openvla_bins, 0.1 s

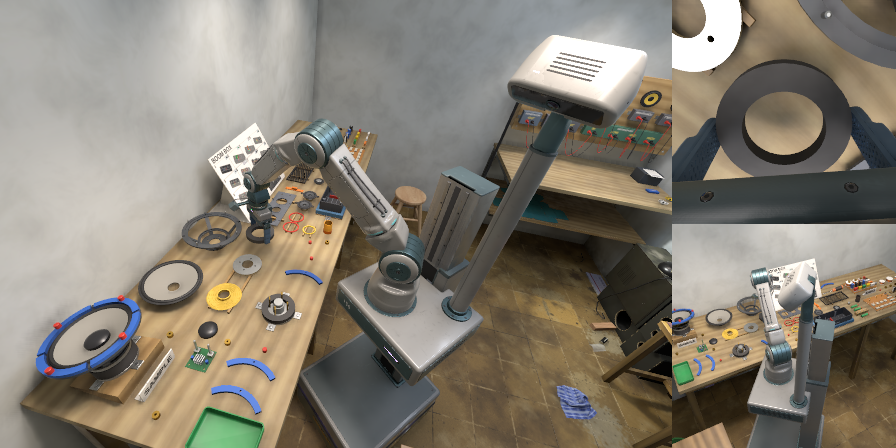R -285 30 1176, -10 78 62, -59 -54 59, 103. Base. Camera 848, 10 -78 -62

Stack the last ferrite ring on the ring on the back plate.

133 131 113 128 128 128 216 128 128 128
